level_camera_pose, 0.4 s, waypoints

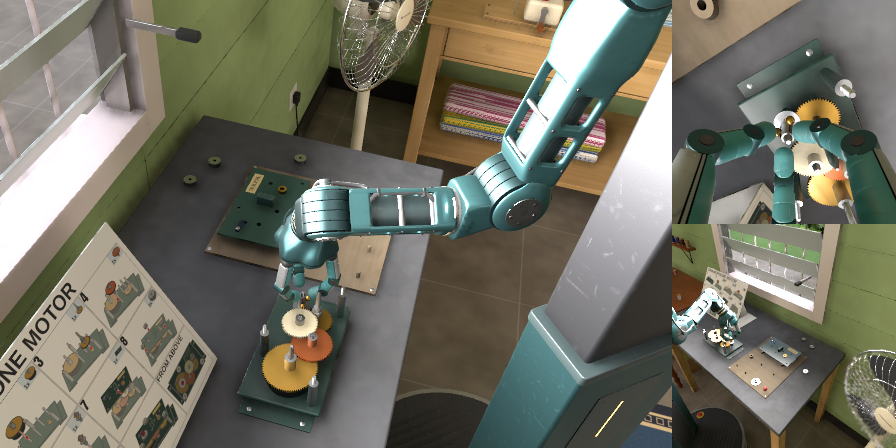R 17 810 673, -1 100 -2, 30 -1 -95, 18, tips 0 -17 152, 15 9 152, -15 8 152. Base. Camera 892, 6 70 71, 100 -9 0
R504702418499600498530499405018t500500500i500500500m500500500 B500500500

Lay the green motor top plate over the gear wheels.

R500697436500600499538499407035t500491501i507504501m492505501
